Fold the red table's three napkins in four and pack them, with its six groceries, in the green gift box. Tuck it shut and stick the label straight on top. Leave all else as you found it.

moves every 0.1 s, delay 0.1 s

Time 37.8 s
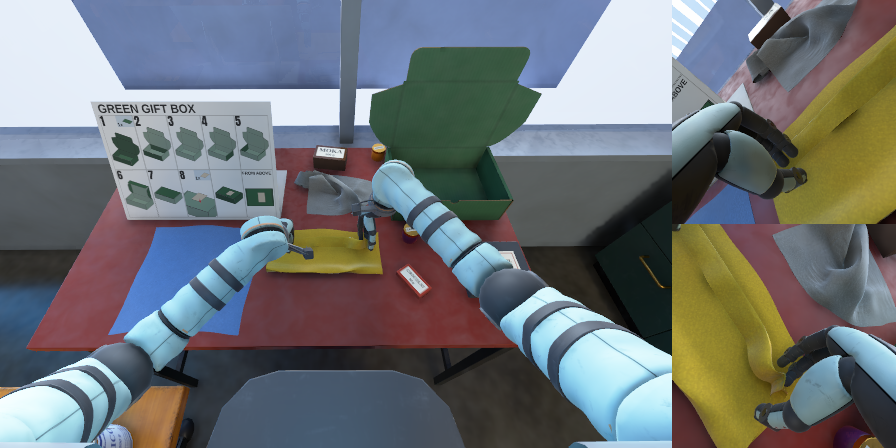C554 R519658348500585448476551583037t512516604i518572606m504557605e564605289 L470660347500600500500500400012t513473604i517448605m504449605e422618266 E500552

hold
hold
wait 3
R500494500501500500500i500495500m500507500
R499490502503501499500i500490500
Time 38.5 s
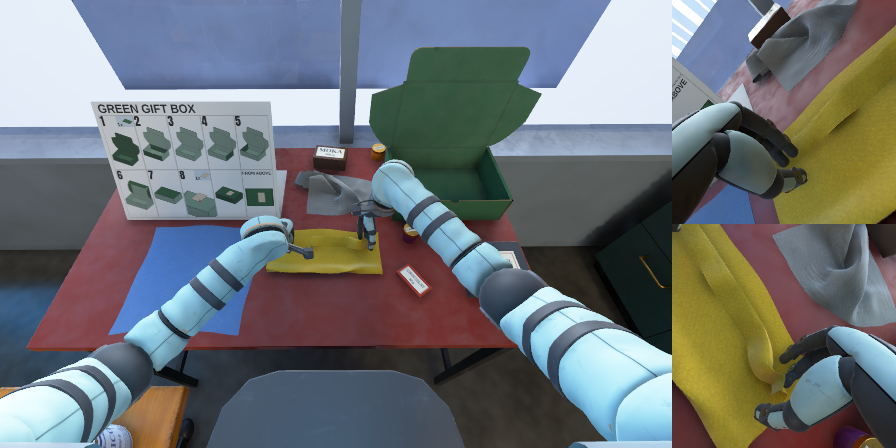C554 R519658348500585448476551583038t512516604i518577606m504556605e564605289 L470660347500600500500500400012t513473604i517448605m504449605e422618266 E500552

R498487503505501499500i500489500
R497486504506502499500i500489500
R496489502507503499500t501506500i499500500m500496500
R495494499508504498500t501500500i500498500m500501500
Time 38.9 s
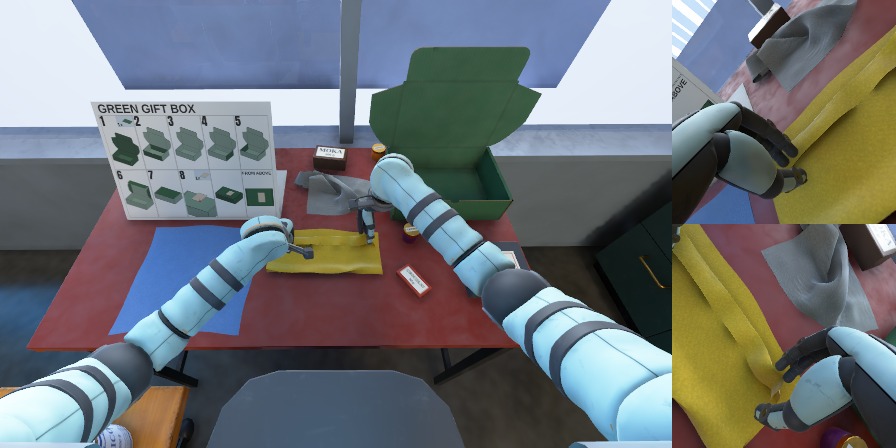C554 R518653350500589454479544587036t513516604i518565606m504562605e565605289 L470660347500600500500500400012t513473604i517448605m504449605e422618266 E500552

R494498496510506498500t500499500i500498500m500501500
R492500495511508498500
R491502494511508498500
R491503493511508498500
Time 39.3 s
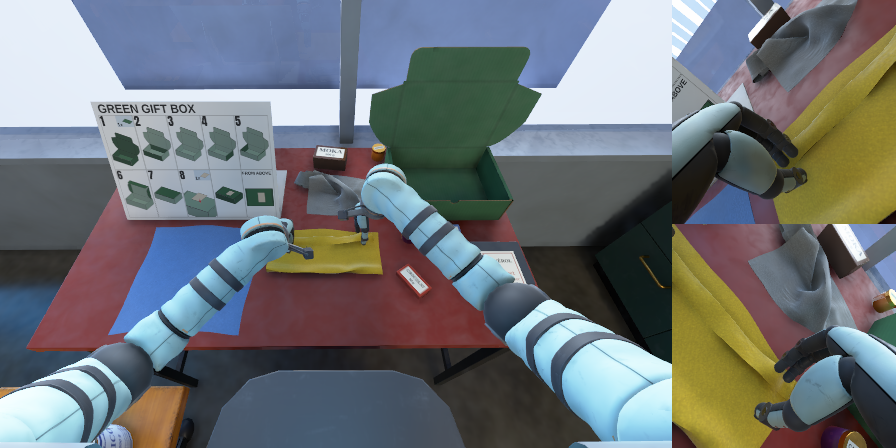C554 R515653350499595469489531594035t513516604i518564606m504563605e566608285 L470660347500600500500500400012t513473604i517448605m504449605e422618266 E500552

R493505492512507497500
R495506493512506498500
R496508493512504499500
R497510493512501500500
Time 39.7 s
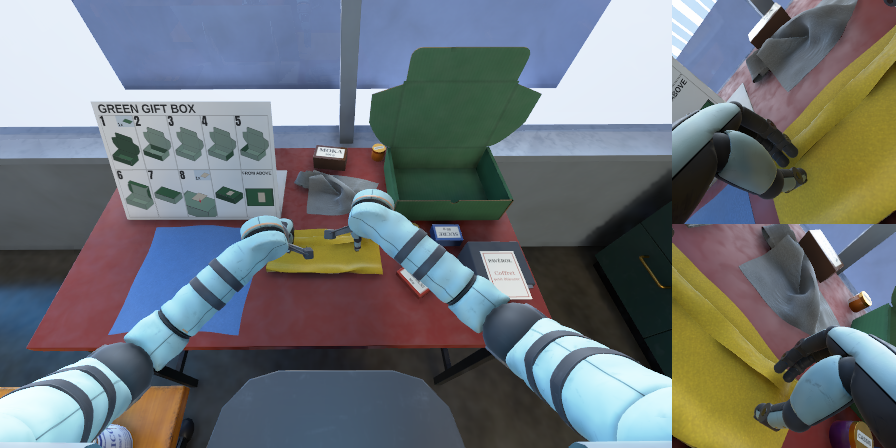C554 R512656348500599486499514599035t513516604i518563606m504563605e566613279 L470660347500600500500500400012t513473604i517448605m504449605e422618266 E500552

R498509493510500500500
R499507494508500500500
R500503497
hold
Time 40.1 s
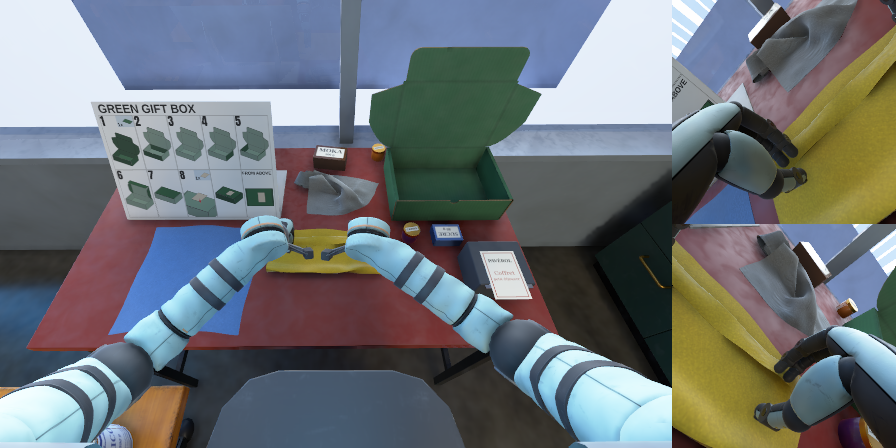C554 R511660346500600500500500600035t513516604i518563606m504563605e568616274 L470660347500600500500500400012t513473604i517448605m504449605e422618266 E500552

hold
R500499499
Rt500502500i500496500m500497500
Rt500508500i500490500m500492500
Rt500505500i500495500m500496500
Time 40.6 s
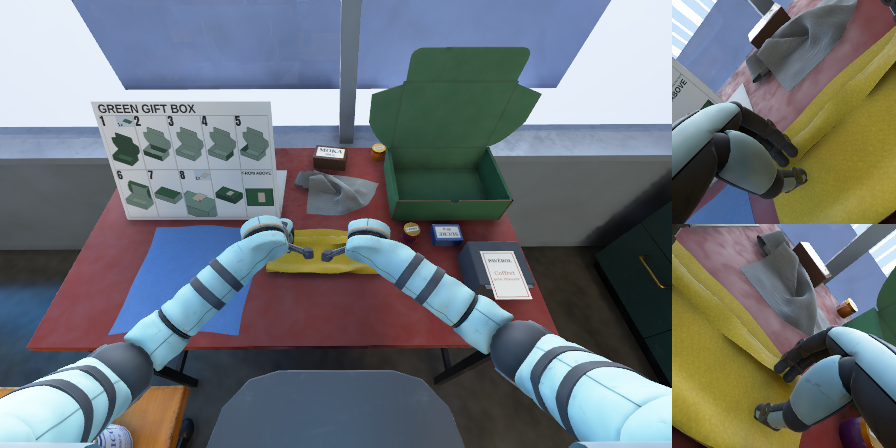C554 R511660346500600500500500600034t513516604i518563606m504563605e568616274 L470660347500600500500500400012t513473604i517448605m504449605e422618266 E500552

Rt501510498i500494498m500497499
Rt500501500i500496499m500498500
Rt500503500i500496500m500495500
Rm500496501
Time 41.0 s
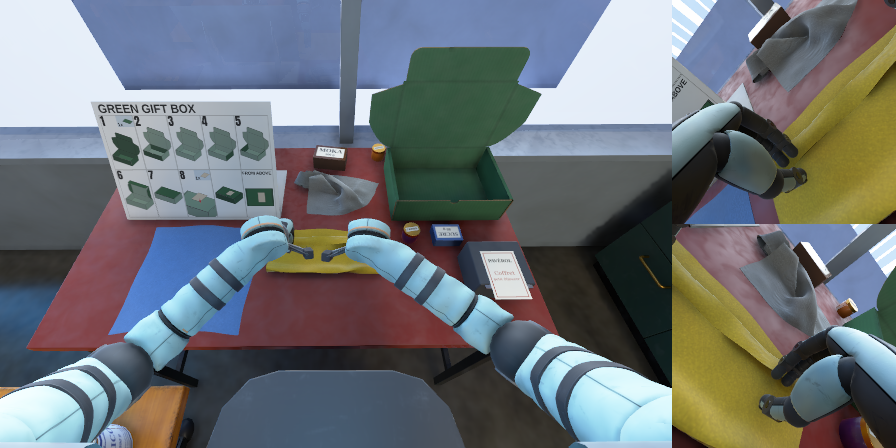C554 R511660346500600500500500600019t513524604i518554605m504557605e568616274 L470660347500600500500500400012t513473604i517448605m504449605e422618266 E500552

Rt499503500m500496500
Rt500501500i500499500m500499500
Rt501513496i499490497m500495498
Rt500501500i500499500m500499500
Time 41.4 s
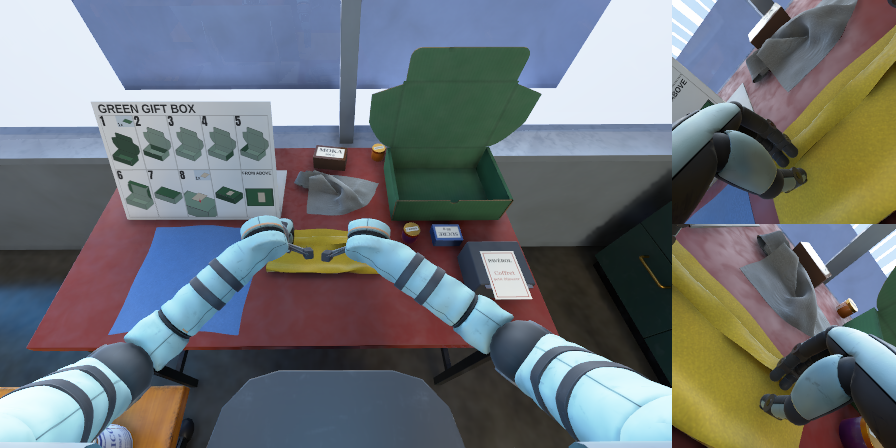C554 R511660346500600500500500600015t513525604i518552605m504553605e568616274 L470660347500600500500500400012t513473604i517448605m504449605e422618266 E500552

Rt500505499i500496499m500498499
Rt501510497i500494498m500496499
Rt500497502i500503501m500501501
Rt499495502
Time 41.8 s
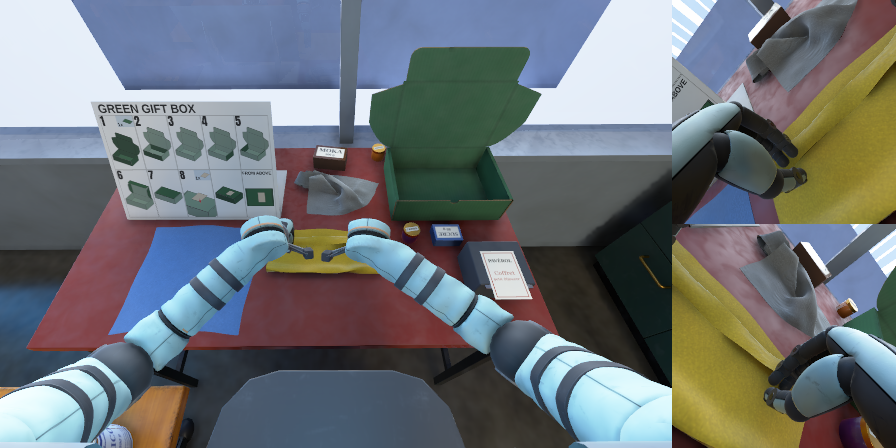C554 R511660346500600500500500600000t514534602i517545604m504549604e568616274 L470660347500600500500500400012t513473604i517448605m504449605e422618266 E500552

Rm500503501
hold
Rt500499500
R501499499 L501500501
R502501500 L501501503
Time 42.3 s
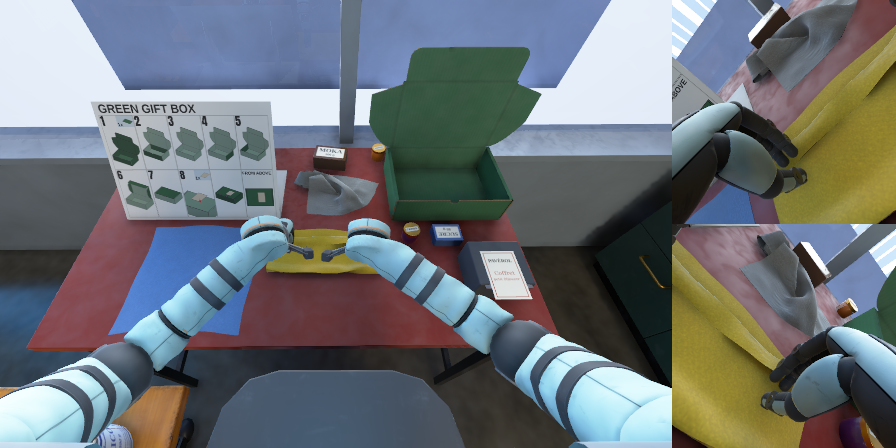C554 R511660346500600500500500600012t512527605i517551605m504552605e568616274 L470660347500600500500500400012t513473604i517448605m504449605e422618266 E500552

R503503501 L501502504
R503504500 L501504505e500497507
R501505500 L501505503
R501505500 L501505501
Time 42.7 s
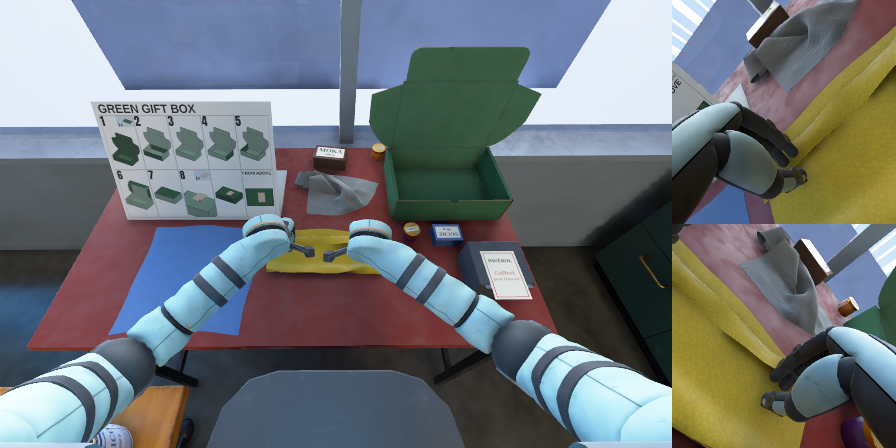C554 R512662346500600500500500600012t513527604i517551606m504552605e569616274 L471662349500600500500500400012t513473604i517448605m504449605e423617268 E500552

R500504499 L501504500
R500503498 L500503499
hold
hold
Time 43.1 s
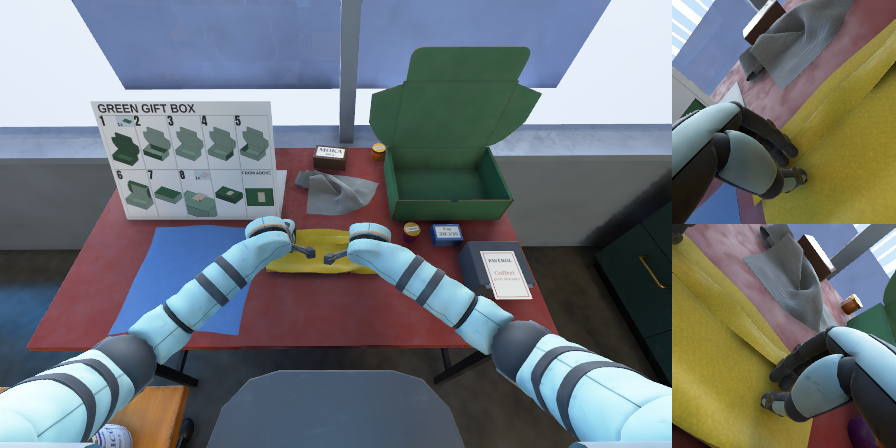C554 R512664346500600500500500600012t513527604i517551606m504552605e568616273 L471664350500600500500500400012t513473604i517448605m504449605e423617269 E500552

hold
R500499501t500495500i500506500m500505500 L500499500t500506500i500495500m500493499
R500499503t500489500i501514499m500511500 L500499502t500512500i500489500m500486499
R500499503t500484500i501522499m500515500 L500499503t500516500i500483500m500478499
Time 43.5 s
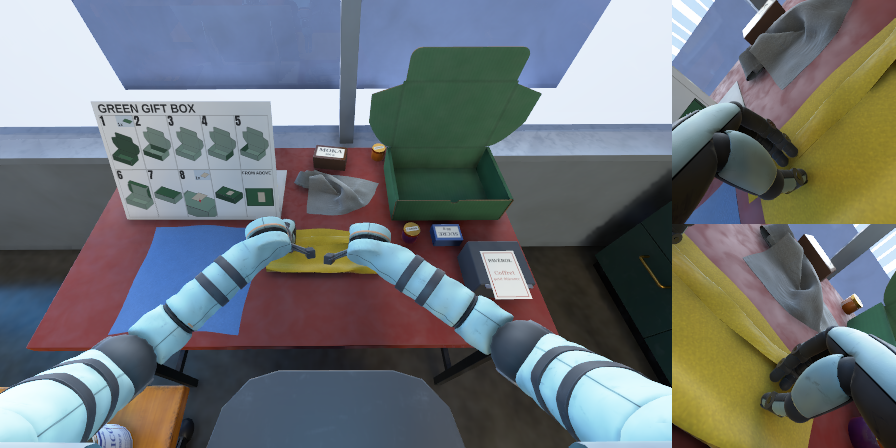C554 R512664347500600500500500600015t513526604i517553605m504554605e568616274 L471664350500600500500500400016t513475604i517447605m504446605e423617269 E500552

R500499503t500477499i501527497m500516500 L500499503t500519500i500476499m500480500
R500499503t500474498i500520499m500519500 L500499502t500516500i500475498m500486500
R500499502t500477497i499508500m500517499 L500499502i500479497
R500498502t500487499i499499502m500515500e502497505 L500499502i500492499m500497501
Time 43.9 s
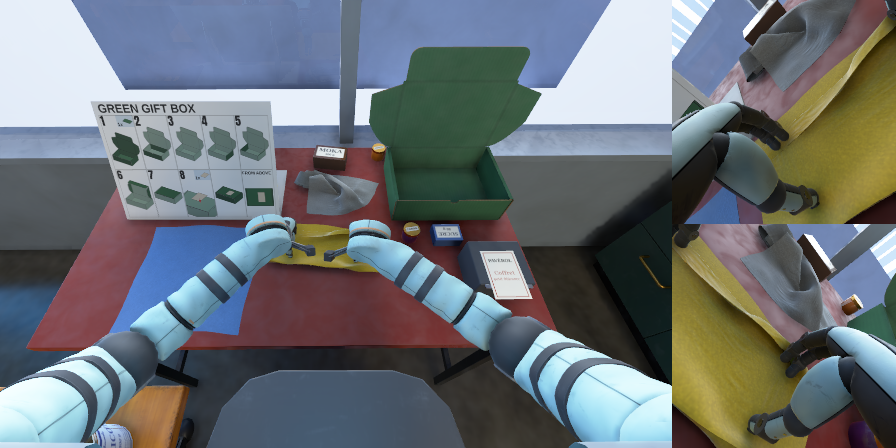C554 R512664348500600500500500600055t513506604i518578604m504569605e568615275 L471665351500600500500500400055t513493604i518425605m504426605e423617270 E500552

R500498503t500499500m500510499 L500499502i500504501m500498501
R501499503t500505502m500501501 L500499503i500508502
R501499503t500511502i500494500m500496500 L500499503i500507502
R500498503t500519501i500489500m500491500 L500499502m500498501
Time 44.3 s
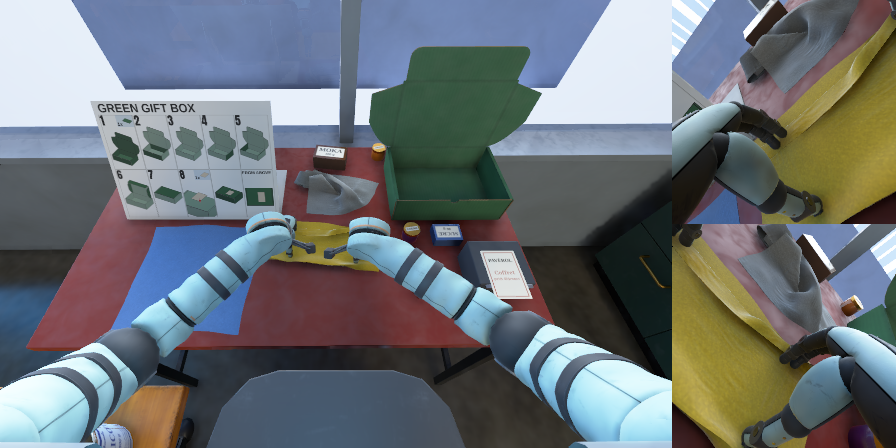C554 R512664350500600500500500600070t513497604i517577606m504583605e568614277 L471664353500600500500500400063t513498604i518421605m504424605e424616271 E500552

R500499502t501527499i500483499m500489500 L500499502
R500499502t501523498i500485499m500490500 L500499503i500501500
R500499503t501514498i500489499m500490500 L500499503m500498500
R500499503i500493499m500490499 L500499503
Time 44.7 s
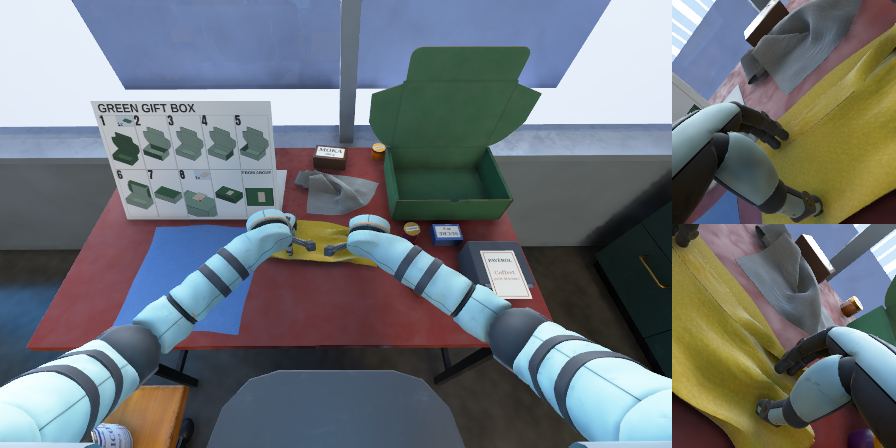C554 R512664351500600500500500600031t513522604i517561605m504571605e568614278 L471664354500600500500500400062t513498604i518423606m504424606e424616272 E500552

R500499503t500500499m500491500 L500500502
R500498502t499498500i500498500 L500499502
R500498502t499497501 L500499502
Rt499497501m500498500
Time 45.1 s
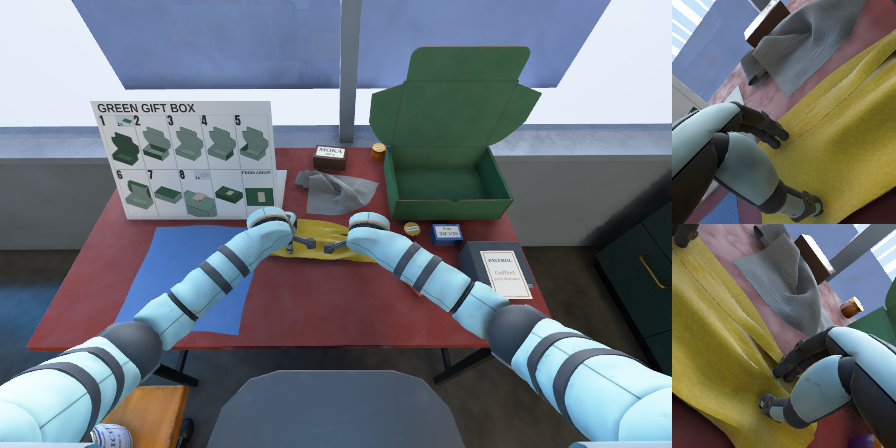C555 R512664353500600500500500600022t514524603i517556604m504562605e567613278 L471664355500600500500500400062t513498604i518424605m504423605e425615273 E500552

hold
Rt500498500
Ri500500501
R500498499i500501501 L500498499t500496500i500502500m500502500
R500494499t500497501i500503501m500501501 L500494499t500491500i500508500m500508500
R501488498t500495501i500506500m500504501 L499489499t500498500i501500500m500502500
R501484497499498500500t500493501i500509500m500505501 L498484498499501500500t501485500i500509500m500505500
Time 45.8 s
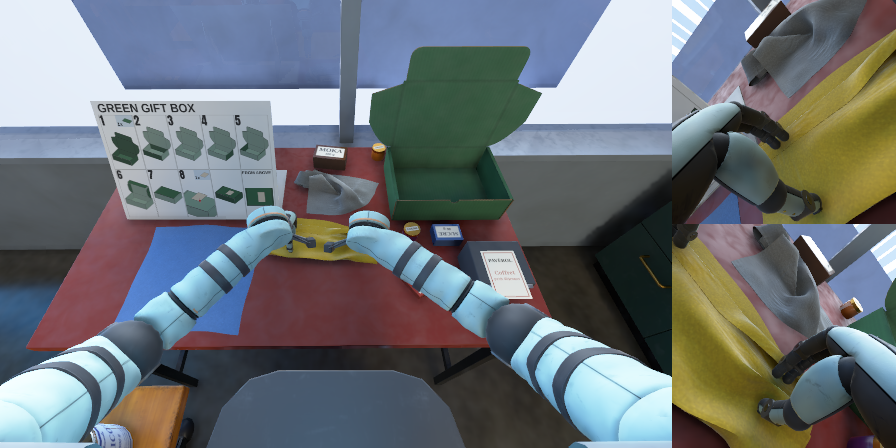C555 R512663353500600500500500600026t513520604i517557605m504560605e567613279 L471663355500600500500500400057t513495604i517426605m504425605e425615273 E500552

R501482496497497500500m500504500 L497481497497503500500t502472495i500517498m500509498
R504482497495495501500 L494482496495506499500t500496500i500504500m500505500
R507483498493492501500 L491483496492508499500t499502500i500501500m500502500e486490509
R511485499491491501500 L487484496491509499500t499512502m500501501
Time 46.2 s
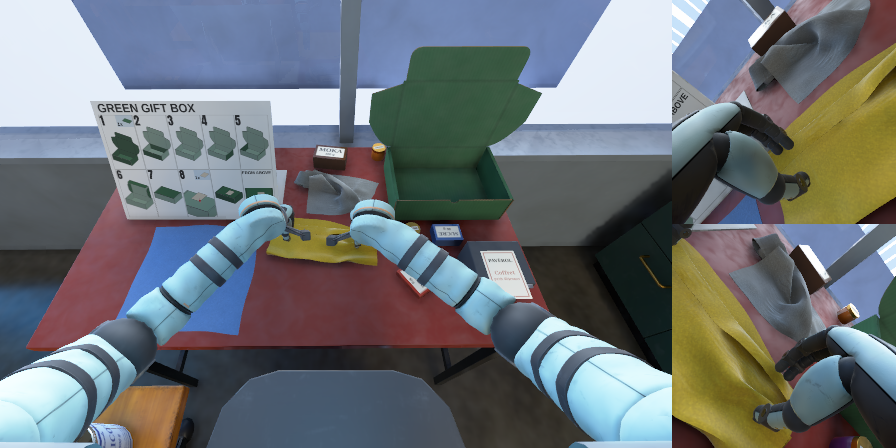C555 R513657352500600496495504600039t513514605i517565605m504565606e569612279 L469657355500600496496496400026t514475603i518439605m504434604e422614274 E500552

R515486499491491501500 L483486496491509499500m500501500
R518488498491491501500 L480488495491509498500
R520489498491492501500 L479489493491508498500t500501500
R519492499493494501500 L481492494493507499500
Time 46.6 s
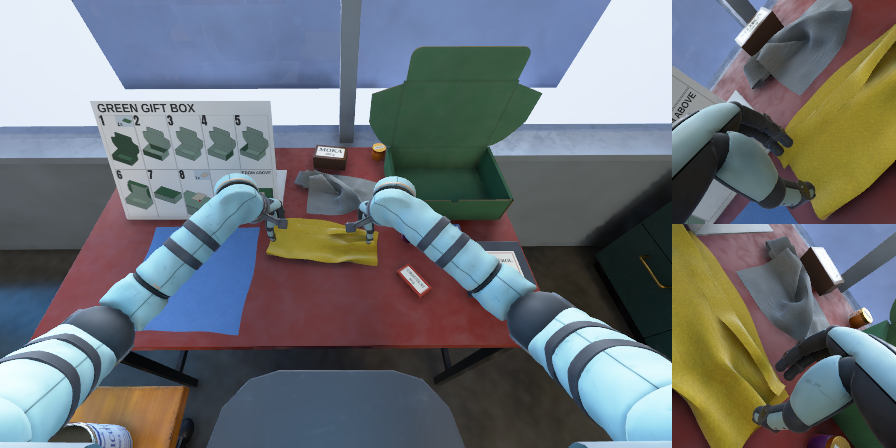C555 R519651351500598482481517597040t513513605i517565605m504565605e575609282 L462651352501598482482482403040t513487605i518435605m504434605e415609277 E500552

R514495499495495501500 L485495495495505500500
R508497499 L492497497
R503498499 L498498499
hold
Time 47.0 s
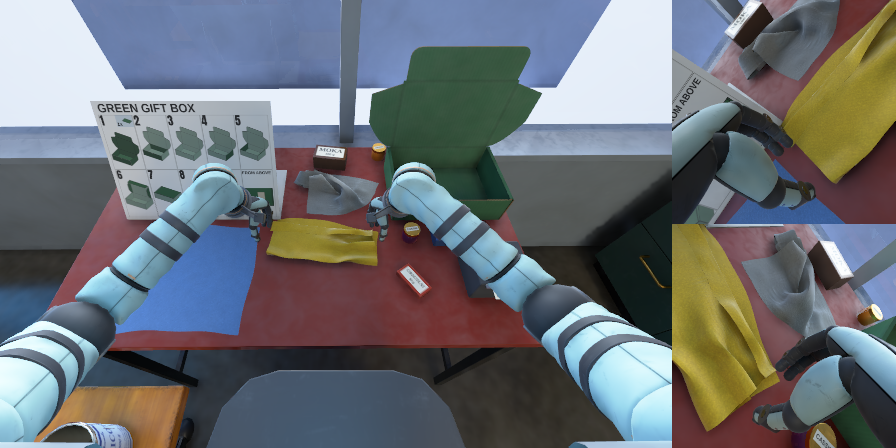C555 R525649351500597475474524593040t513513605i517566605m504565605e579606283 L455649350500597474475475407040t513487605i518435605m504434605e410607277 E500552

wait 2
Rt500497500i500504501m500497498
Rt500490501i498511501m500483489
Rt500482500i497517500m501476476
Rt500479498i496518498m501475464
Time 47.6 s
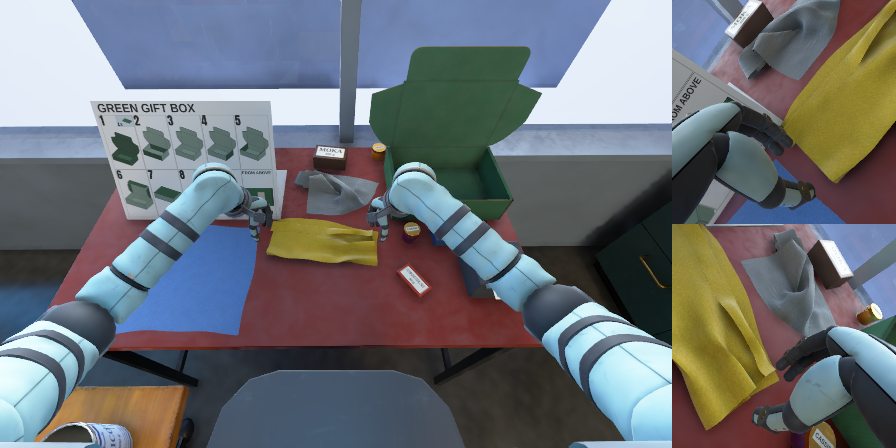C555 R525649351500597475474524593042t513511605i517570606m504561603e579606283 L455649350500597474475475407040t513487605i518435605m504434605e410607277 E500552

Ri497514497m502487468
Rt500491498m501495480
hold
Rm500499497
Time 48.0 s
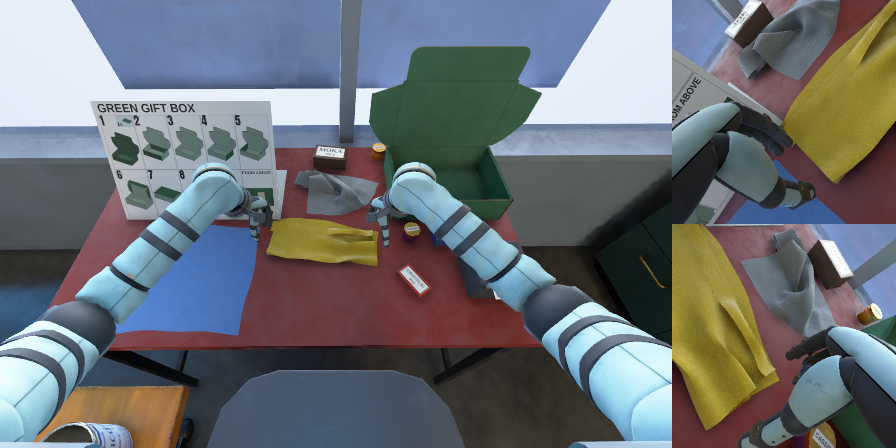C555 R525649351500597475474524593059t512491603i513588604m505537565e579606283 L455649350500597474475475406040t513487605i518435605m504434605e410607277 E500552

hold
R500499500t500510502i499489502m500500499
R498499501501501500500t500512502i499483502
R497499501502502500500t500512501i500484501
R496499502502502499500t500511500i500488500
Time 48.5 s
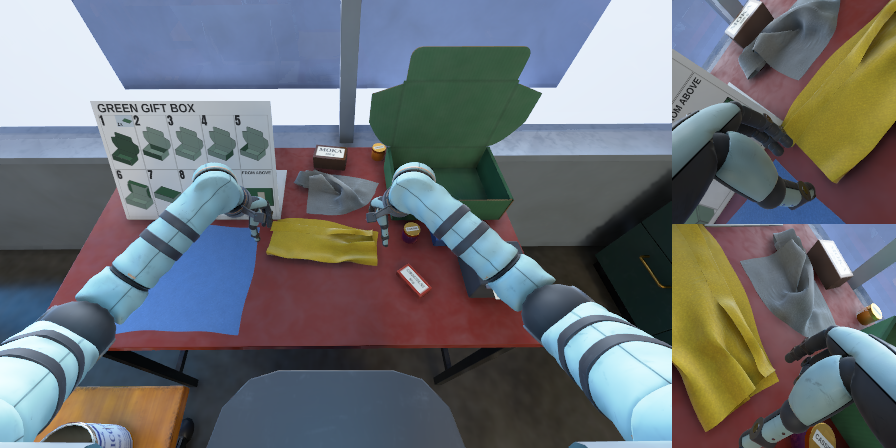C555 R525649351500597475474524594050t513496605i512580605m505536562e579606283 L455649350500597474475475406040t513487605i518435605m504434605e410607277 E500552

R495499503503502499500t500509500i500490500
R494500503504503500500t500510500i500488500
R495500503503503500500t500510500i500489500
R496500503503503500500t500509500i500494500
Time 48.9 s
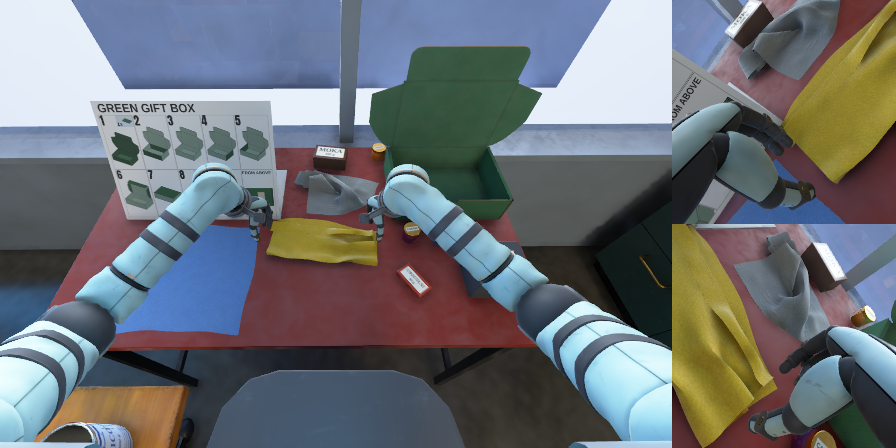C555 R523650353500598479478520595031t513508605i512566606m505537562e577607284 L455649350500597474475475406040t513487605i518435605m504434605e410607277 E500552

R496500503504503500500t500508500i500497500
R496501502504503499500t500502499i501494499
R496502502503503499500t501512497i502484496m500500498
R496502502503502500500t500503500i500499500m500500501
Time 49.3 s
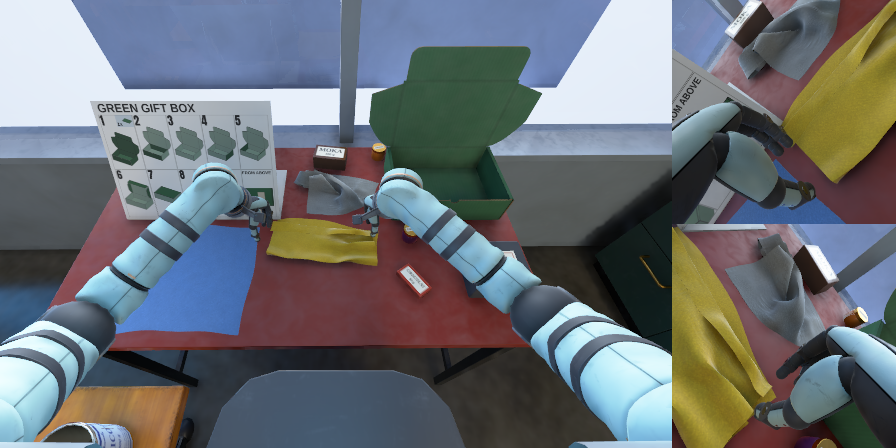C555 R521650355500599484483516597018t513517605i513559605m505537562e575608283 L455649350500597474475475406040t513487605i518435605m504434605e410607277 E500552

R496501502503502500500t500510499i500494499m500500499
R497502502504503499500t500498501i499509502m500500501
R497502502504503499500
R497502501503503500500t500496501
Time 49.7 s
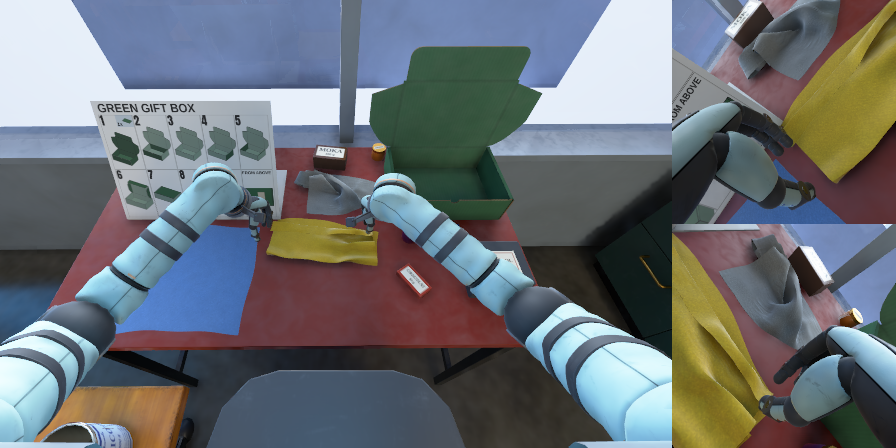C555 R519652356500599489487511598008t513524604i513552604m505537562e573608283 L455649350500597474475475406040t513487605i518435605m504434605e410607277 E500552

R497502501503503500500
R498502501503503500500
R498503501503503500500
R498503501503503500500
